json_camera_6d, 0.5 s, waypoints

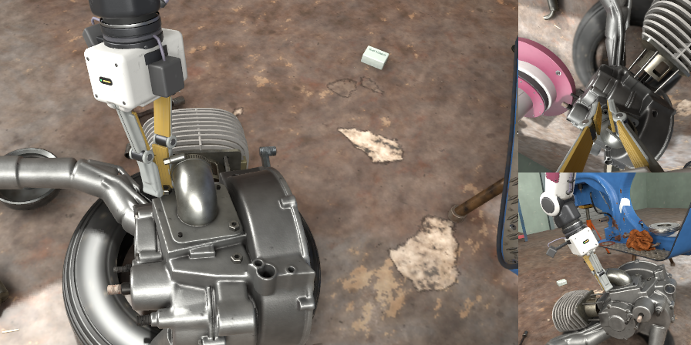R -126 7 671, 5 84 53, 54 -47 69, 13. Camera 871, 10 -60 -79
{"arm": {"position": [-0.126, 0.007, 0.671], "rotation": [-0.838, -0.253, 0.484, 0.543, -0.472, 0.694], "gripper": 0.013}}

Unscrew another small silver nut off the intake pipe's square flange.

{"arm": {"position": [-0.128, 0.011, 0.662], "rotation": [-0.934, 0.309, -0.177, -0.335, -0.595, 0.731], "gripper": 0.007}}
